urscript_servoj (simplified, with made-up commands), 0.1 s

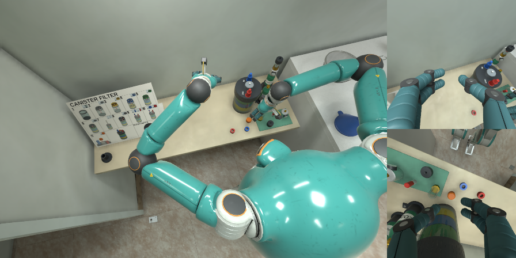R joints 85 54 -76 123 79 -80 -19, 375 -96 137, 11 6 -99, -29 96 3, 38, tips 0 -30 146, 12 25 147, -12 25 147. L joints 72 59 -32 120 -114 81 -50, 521 119 367, 65 -36 -67, -49 -87 0, 25, tips 0 22 145, 12 -20 146, -12 -20 147. Torso joints 483. Base. Camera 73 285 988, 38 -5 -93, -33 -94 -8
right: servoj([1.4751, 0.9343, -1.3331, 2.1447, 1.3785, -1.3930, -0.3269])
right: rq_move(177)
right: set_thumb([0.000, -0.030, 0.146])
right: set_index([0.012, 0.025, 0.147])
right: set_middle([-0.012, 0.025, 0.147])
left: servoj([1.2597, 1.0330, -0.5641, 2.0872, -1.9961, 1.4136, -0.8763])
left: rq_move(205)
left: set_thumb([0.000, 0.022, 0.145])
left: set_index([0.012, -0.020, 0.146])
left: set_middle([-0.012, -0.020, 0.147])
set_torso([0.483])
set_base([0.000, 0.000, 0.0000])

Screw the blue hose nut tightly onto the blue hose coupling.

right: servoj([1.4450, 0.7983, -1.4003, 2.0401, 1.3468, -1.3857, -0.2695])
right: rq_move(187)
right: set_thumb([0.000, -0.027, 0.146])
right: set_index([0.012, 0.024, 0.147])
right: set_middle([-0.012, 0.024, 0.147])
left: servoj([1.2572, 1.0308, -0.5669, 2.0867, -1.9991, 1.4125, -0.8759])
left: rq_move(204)
left: set_thumb([0.000, 0.021, 0.146])
left: set_index([0.012, -0.021, 0.146])
set_base([0.000, 0.000, -0.0002])
